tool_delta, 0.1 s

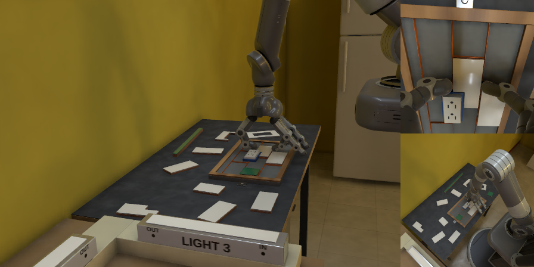R 183 440 1257, 1 100 -1, 93 -1 -36, 45, tips 0 -36 158, 30 124 157, 0 33 160, -30 123 159. Base. Camera 462, -1 29 96, 100 5 0

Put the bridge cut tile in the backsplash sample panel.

R500500496500500500501t500500500i500500500m500500500r500502499
